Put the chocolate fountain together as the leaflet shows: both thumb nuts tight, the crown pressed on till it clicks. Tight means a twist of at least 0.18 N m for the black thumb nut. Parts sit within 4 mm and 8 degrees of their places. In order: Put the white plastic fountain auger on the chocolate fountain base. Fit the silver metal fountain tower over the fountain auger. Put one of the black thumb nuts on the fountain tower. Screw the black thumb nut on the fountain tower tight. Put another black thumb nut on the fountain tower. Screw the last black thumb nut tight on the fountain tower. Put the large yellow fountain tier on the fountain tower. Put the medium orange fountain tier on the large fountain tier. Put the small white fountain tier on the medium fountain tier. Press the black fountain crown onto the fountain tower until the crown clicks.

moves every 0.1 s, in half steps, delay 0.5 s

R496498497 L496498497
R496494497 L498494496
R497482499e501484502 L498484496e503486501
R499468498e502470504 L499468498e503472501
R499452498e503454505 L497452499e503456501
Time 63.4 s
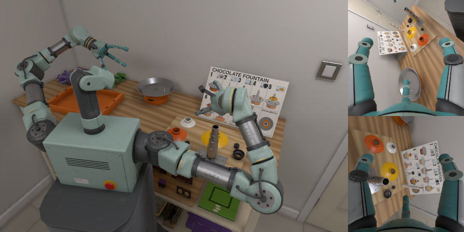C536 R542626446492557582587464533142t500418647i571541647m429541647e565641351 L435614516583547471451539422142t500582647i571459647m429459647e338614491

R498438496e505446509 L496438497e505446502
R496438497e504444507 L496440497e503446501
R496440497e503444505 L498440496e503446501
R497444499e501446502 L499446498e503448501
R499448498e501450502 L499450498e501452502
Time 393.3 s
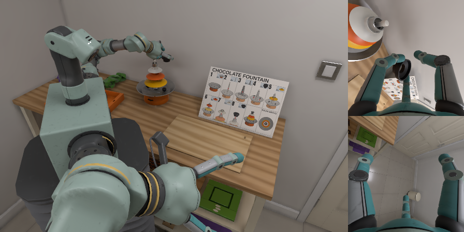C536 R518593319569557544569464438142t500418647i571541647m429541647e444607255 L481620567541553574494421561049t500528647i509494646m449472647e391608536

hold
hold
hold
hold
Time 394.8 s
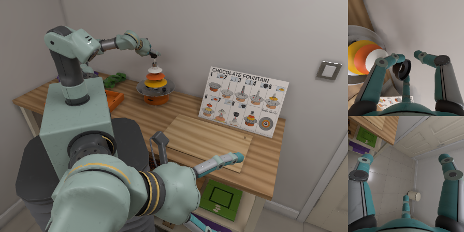C536 R518593319569557544569464438142t500418647i571541647m429541647e444607255 L466623582533553579488420559049t500528647i509494646m449472647e379608532

L497544499e495508498
L496538497
L496530497
L498526496
L499522498
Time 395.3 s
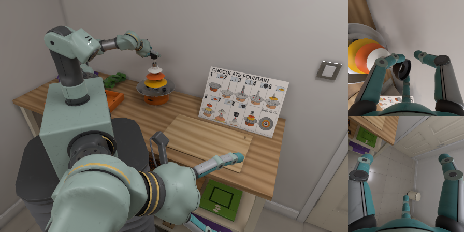C536 R518593319569557544569464438142t500418647i571541647m429541647e445607255 L467627582533556576487423562049t500528647i509494646m449472647e379609532

L499520498
L497512499
L497508499498500501500
hold
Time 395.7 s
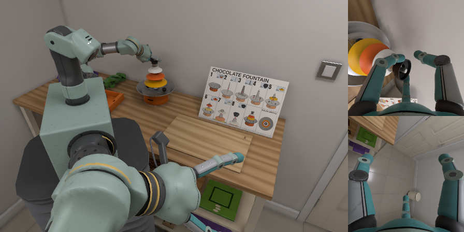C536 R518593319569557544569464438142t500418647i571541647m429541647e444607255 L467634582533556576487423562049t500528647i509494646m449472647e378610531

hold
hold
L498498501
L498494501
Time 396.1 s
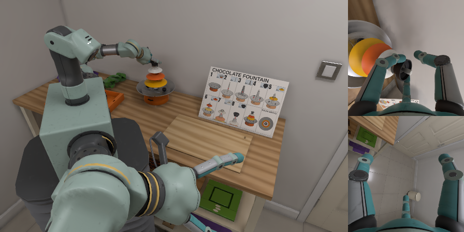C536 R518593319569557544569464438142t500418647i571541647m429541647e444607255 L466637582533556576487423562047t500528647i508496645m448474647e377610531

L498492501
L500488500
L500488500
L499488498
L499490498
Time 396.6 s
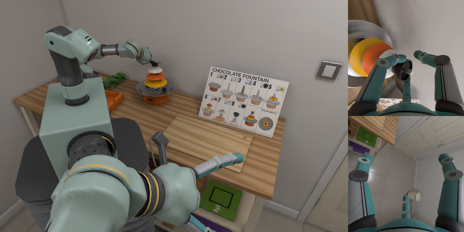C536 R518593319569557544569464438142t500418647i571541647m429541647e444607255 L466637582533556576487423563047t500528647i507497645m448474647e377610531

hold
hold
hold
Lt500513501i505497500m495497501
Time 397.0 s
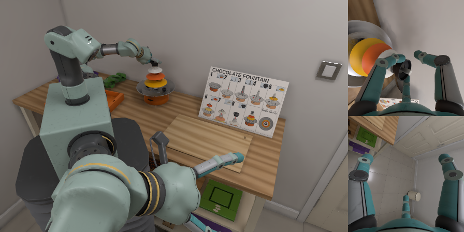C536 R518593319569557544569464438142t500418647i571541647m429541647e444607255 L467636582533557575487423563049t500528647i509494646m449471647e378609531

Lt500516502i506497500m495497500
Lt500516502i511494504m493497500
L496498497t500516501i511494504m494497500
Lt500516500i511494504m495498500
Lt500516499i512495503m495498500
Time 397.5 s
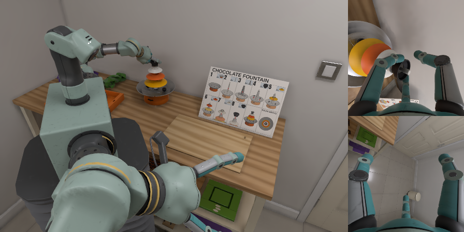C536 R518593319569557544569464438142t500418647i571541647m429541647e444607255 L467636582532557576487423563051t500529647i510492647m450470647e378609531

Lt500516498i511495502m495498500
Lt500513498i510496501m495497499
Lt500509499i508496500m495497499
Lt500507499i508496499m495497499
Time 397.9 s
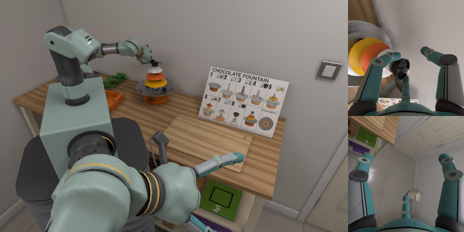C536 R518593319569557544569464438142t500418647i571541647m429541647e444607255 L467635582533557576487423563079t500550649i521486650m442466648e378609531

Li507496499
Li508496499
Li509495499
L498496496t500499500i509495499
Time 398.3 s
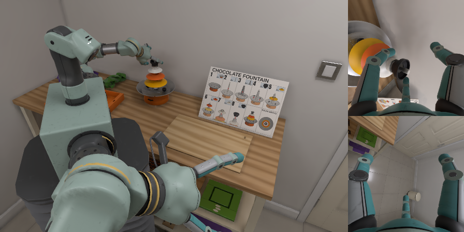C536 R518593319569557544569464438142t500418647i571541647m429541647e444607255 L467635582533557576487423563104t500569647i533481652m437463648e378609531

L492490486i508495499
L487482473t500498500i508495498
L478468455t500498500i507496498
L473456442i507496498
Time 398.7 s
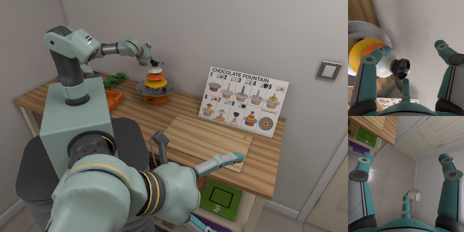C536 R518593319569557544569464438142t500418647i571541647m429541647e444607255 L467635582533557576487423563118t500574646i542476651m432461647e378609531

L468438433i508496497
L469424431i507496498
L471416438e503498501
L476418447e515498506
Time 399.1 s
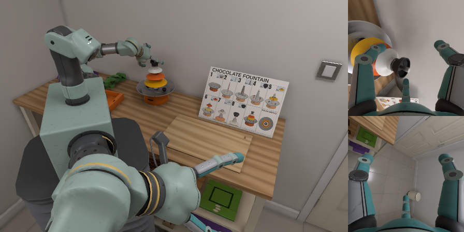C536 R518593319569557544569464438142t500418647i571541647m429541647e444607255 L466634579533557576487423563124t500572647i552470650m432461647e376609531

L480430459
L485444469
L490466482
L495482491
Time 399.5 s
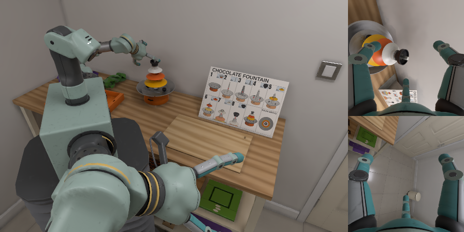C536 R518593319569557544569464438142t500418647i571541647m429541647e444607255 L461623568533556576487423563130t500571646i560466647m432461647e374608529

hold
hold
hold
hold
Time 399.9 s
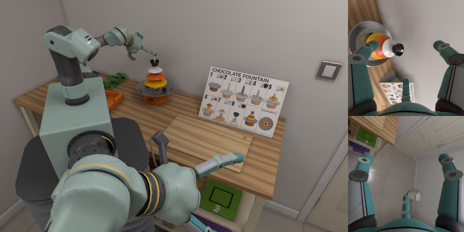C536 R518593319569557544569464438142t500418647i571541647m429541647e444607255 L458612561533557576487423563131t500571646i561465647m432461647e376608531

hold
hold
hold
hold
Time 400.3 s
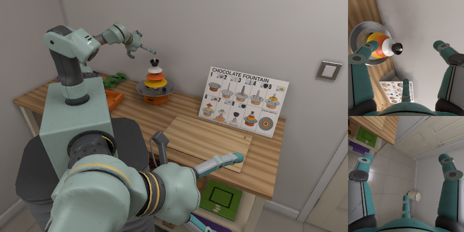C536 R518593319569557544569464438142t500418647i571541647m429541647e444607255 L457611561533557576487423563131t500571646i561465647m432461647e377608531

hold
hold
hold
hold
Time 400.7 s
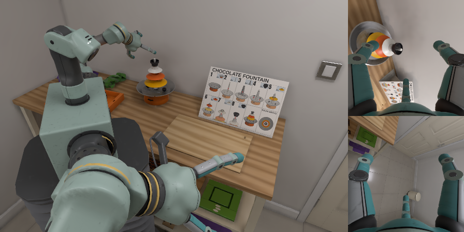C536 R518593319569557544569464438142t500418647i571541647m429541647e444607255 L457611561533557576487423563131t500571646i561465647m432461647e377608531

hold
hold
hold
hold
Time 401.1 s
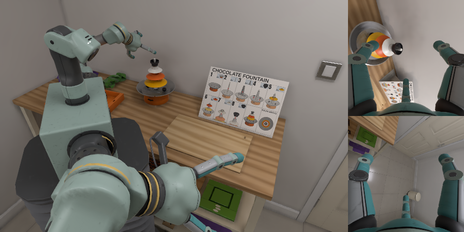C536 R518593319569557544569464438142t500418647i571541647m429541647e444607255 L457611561533557576487423563131t500571646i561465647m432461647e377608531

done
